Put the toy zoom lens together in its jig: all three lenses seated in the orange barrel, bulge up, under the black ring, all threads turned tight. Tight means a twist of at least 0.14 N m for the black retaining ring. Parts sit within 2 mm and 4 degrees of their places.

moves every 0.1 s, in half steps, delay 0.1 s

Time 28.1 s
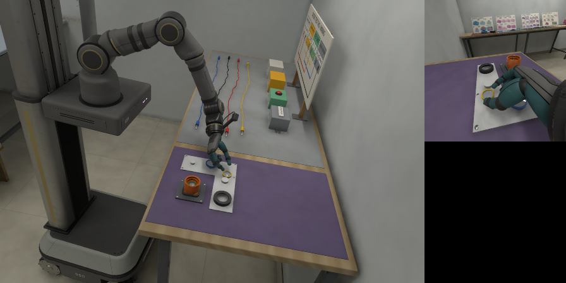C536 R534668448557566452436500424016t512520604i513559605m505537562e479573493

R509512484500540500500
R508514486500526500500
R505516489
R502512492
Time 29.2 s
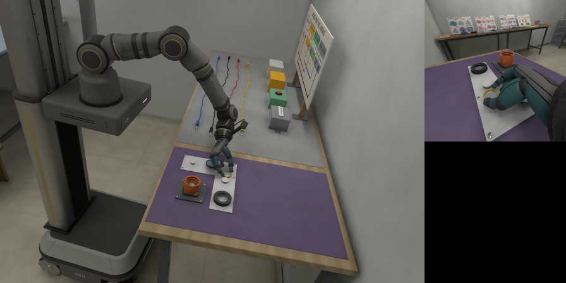C536 R535671445545567441421500439016t512520605i513559605m505537562e483583490

Rt500506500i500495500
Rt500505500i501495500
Rt500505500i501495500
Rt500501500i500499500
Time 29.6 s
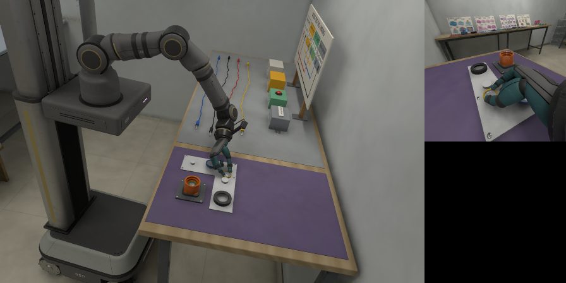C536 R535671445545567441421500439008t513525605i513554606m505537562e483583490

Rt500505498i500495498m500500499
Rm500500497
R501498498
R499492498t500505499m500500497
R495480495500498500500m500500497
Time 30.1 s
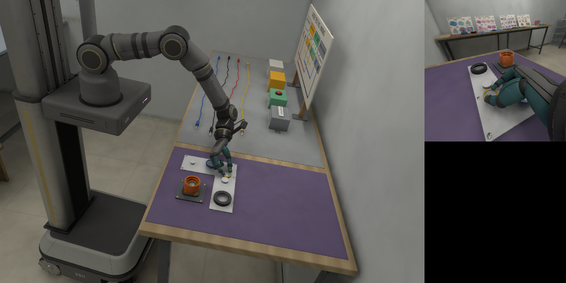C536 R535671445545567441421500439008t513525605i513555605m505537560e483583490

R489466489500496500500
R473448478501492502500
R457438466503486503500
R437438450505478505500
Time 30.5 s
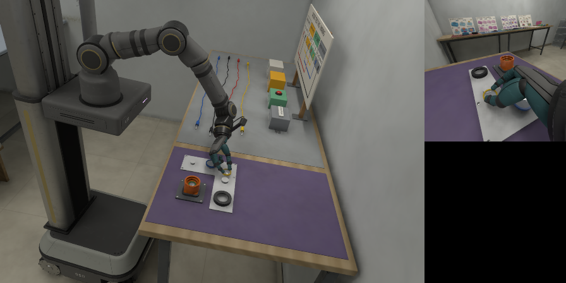C536 R533665443547567442422500437008t513525605i513554605m506537557e479574489

R421448438507474506500
R409462428506470508500
R406476427508470508500
R411490431507474506500
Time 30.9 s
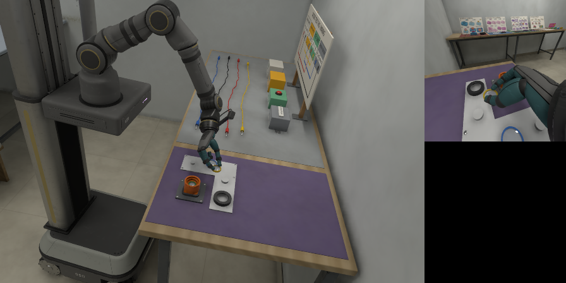C536 R521657433553570452433500426008t513525605i513554605m506537557e469559486

R421502440507480506500
R438510454505486505500i501495499
R455512467
R474508481
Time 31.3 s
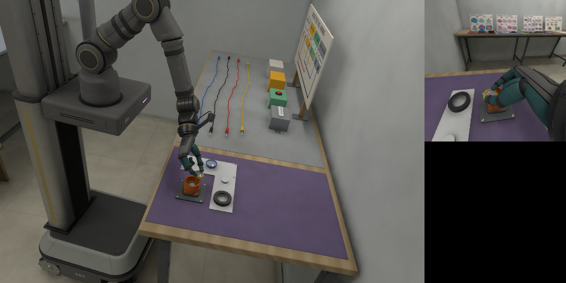C536 R508657424556574461442500418008t513525605i513554605m506537557e465555482

R488504491500498500500
hold
hold
hold
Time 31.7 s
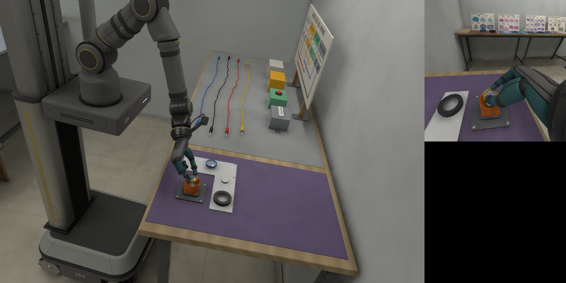C536 R506658422556574462443500418008t513525605i513554605m506537557e464555482

R502506499502500501500
R504512499505500503500
R504516499
R502516499
R501514498
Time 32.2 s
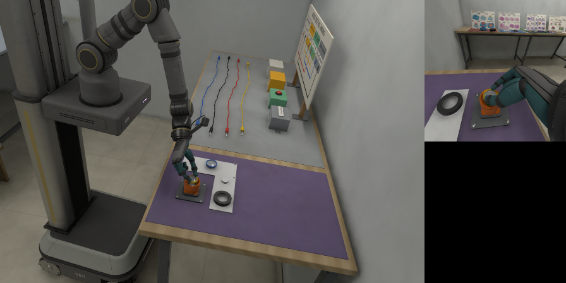C536 R506660422555575464443501418008t513525605i513554605m506537557e465556481

R500512500
R500508500
hold
hold
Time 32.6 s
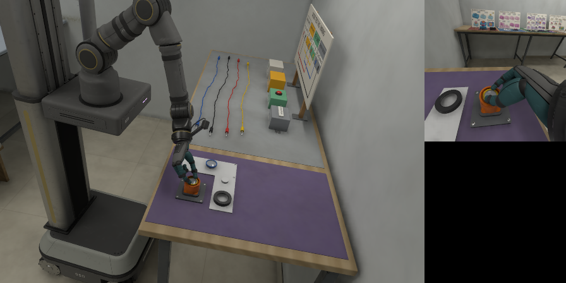C536 R506662422555575464444501417008t513525605i513554605m506537557e467557481

hold
Ri500496499
Rt500503499i500497499m500500501
Rt500500499i500499500m500500502
Rt500498500i500502500
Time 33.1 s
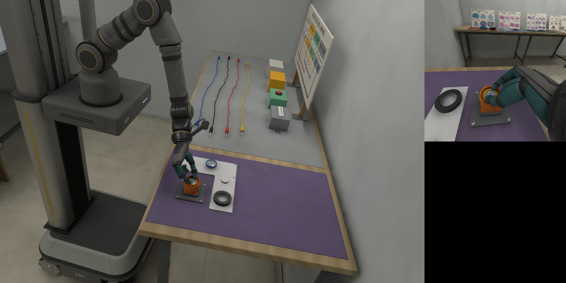C536 R506662422555575464444501417008t513525605i513554605m506537558e467557481

Rm500500502
Rm500500502
hold
Rm500500502
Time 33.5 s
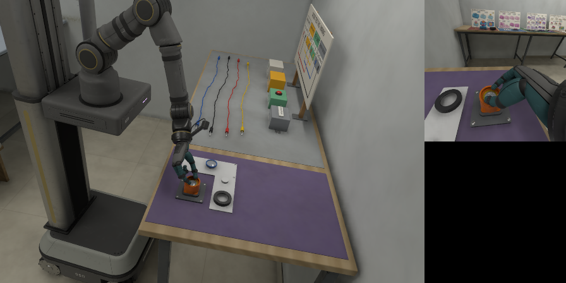C536 R506662422555575464444501417010t513523605i513556605m506536561e467557481

R501498498
R501494498
R501488498
R500478500
R501472504
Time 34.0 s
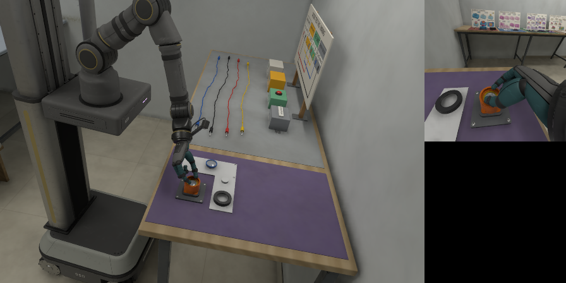C536 R506661422555575464443501418011t513523605i513556605m506536562e466556481

R506470522499494498500
R514476547499488498500
R521488576497480495500
R526500596496474493500
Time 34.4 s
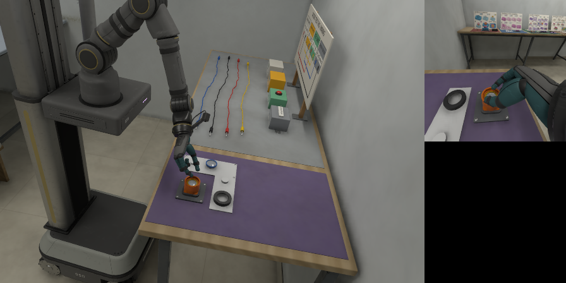C536 R508656429558574466448501415011t513523605i513556605m506536562e463553484

R531514608494470492500
R535524609494468492500
R536534597496470493500
R534540582498474493500
